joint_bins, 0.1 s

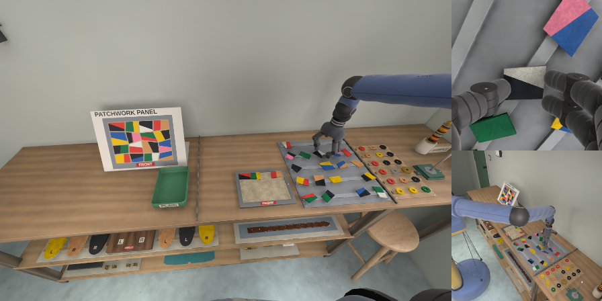R joints 103 58 -124 87 -67 8 -91, 776 -581 38, 1 0 -100, -87 -49 -1, 35, tips 0 -29 177, 15 28 178, -15 28 178. Torso joints 711. Base. Head -5 45. Camera 138 -15 723, 70 -5 -71, -8 -100 -1

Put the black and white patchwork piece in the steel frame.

127 128 128 128 129 128 128 58 128 128 128 128 128 128 128 128 128 128 128 128 128 128 128
